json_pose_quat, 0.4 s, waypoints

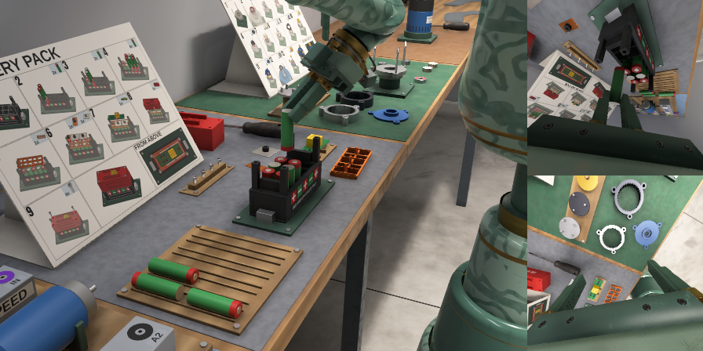R 464 -242 204, 0 0 -100, -71 -71 0, 110. L 387 143 149, 41 58 -70, -81 58 0, 20. Base. Camera -82 947 467, 50 -76 -42, -84 -55 0
{"right": {"position": [0.464, -0.242, 0.204], "rotation": [0.000, -0.923, 0.384, -0.001], "gripper": 0.110}, "left": {"position": [0.387, 0.143, 0.149], "rotation": [0.341, -0.423, 0.821, 0.176], "gripper": 0.020}, "base": [0.000, 0.000, 0.000]}

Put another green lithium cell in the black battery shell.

{"left": {"position": [0.386, 0.143, 0.126], "rotation": [0.339, -0.424, 0.821, 0.177], "gripper": 0.012}}
